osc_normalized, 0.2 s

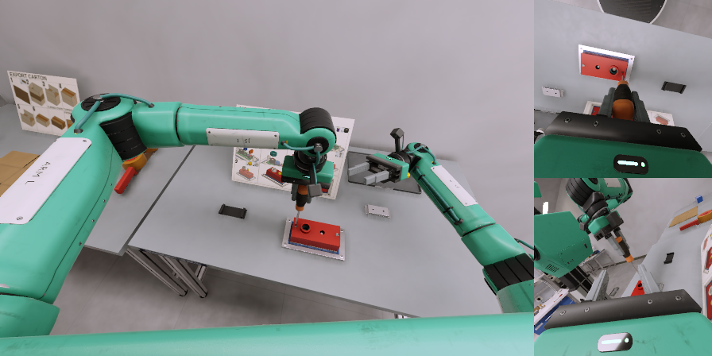R 533 -286 224, -35 94 2, 86 33 -39, 55. L 467 -110 222, 0 0 -100, 26 97 0, 29. Base. Head -2 49. Camera 134 -6 683, 66 -3 -75, -4 -100 0

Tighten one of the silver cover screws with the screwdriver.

[0.000, 0.000, 0.000, 0.000, 0.000, 0.000, -0.01, 0.000, 0.000, 0.000, 0.003, 0.001, 0.683, 1.00, 0.000, 0.000, 0.000, 0.000, 0.000]
